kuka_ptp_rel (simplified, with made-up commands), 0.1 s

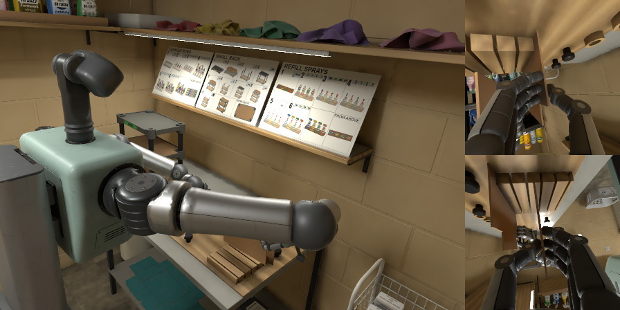R joints 101 66 -124 89 -40 56 -53, 513 -283 959, -7 82 -57, -100 -4 6, 0, tips 0 -9 144, 23 7 147, 0 7 147, -23 8 146. L joints 71 31 -98 92 -15 -3 -36, 606 -89 893, 33 -78 -53, 94 23 25, 3, tips 0 12 146, 23 -8 147, 0 -8 147, -23 -9 146. Torso joints 743. Base. Camera -271 -747 1619, 72 58 -37, 64 -76 6

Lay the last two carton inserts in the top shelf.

L: GRIP(0.0)
L: SET_thumb({thumb_x 0.0, thumb_y -5.6, thumb_z -3.2})
L: SET_index({index_x 0.0, index_y 2.6, index_z -0.8})
L: SET_middle({middle_x 0.0, middle_y 2.4, middle_z -0.9})
L: SET_ring({ring_x 0.0, ring_y 3.3, ring_z -1.5})
